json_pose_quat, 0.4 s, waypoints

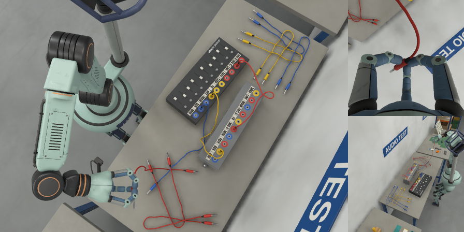R 352 -206 1327, 76 37 -54, 40 39 83, 8, tips 0 -17 131, 7 7 130, -6 6 131. Base. Camera 418 -96 2143, -11 17 -98, 84 54 0
{"arm": {"position": [0.352, -0.206, 1.327], "rotation": [0.291, 0.399, 0.781, 0.383], "gripper": 0.008, "thumb": [0.000, -0.017, 0.131], "index": [0.007, 0.007, 0.130], "middle": [-0.006, 0.006, 0.131]}, "base": [0.000, 0.000, 0.000]}

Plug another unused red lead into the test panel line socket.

{"arm": {"position": [0.405, -0.073, 1.282], "rotation": [0.161, 0.436, 0.688, 0.558], "gripper": 0.001, "thumb": [0.000, 0.000, 0.120], "index": [-0.001, -0.009, 0.117], "middle": [-0.003, -0.007, 0.123]}}
